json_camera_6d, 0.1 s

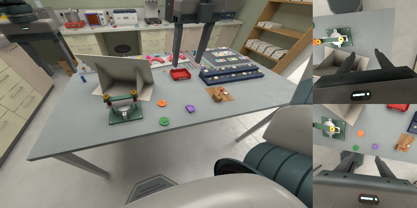R 114 -162 391, 0 67 74, 96 -21 19, 84. L -392 -138 434, 0 67 74, -96 21 -19, 77. Camera 503, 0 -67 -74
{"right": {"position": [0.114, -0.162, 0.391], "rotation": [-0.284, -0.709, 0.645, 0.959, -0.209, 0.192], "gripper": 0.084}, "left": {"position": [-0.392, -0.138, 0.434], "rotation": [0.281, 0.710, -0.645, -0.960, 0.207, -0.190], "gripper": 0.077}}

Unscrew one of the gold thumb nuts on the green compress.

{"right": {"position": [0.113, -0.159, 0.396], "rotation": [-0.035, -0.739, 0.673, 0.999, -0.024, 0.025], "gripper": 0.044}, "left": {"position": [-0.382, -0.133, 0.438], "rotation": [0.014, 0.739, -0.673, -1.000, 0.009, -0.011], "gripper": 0.044}}
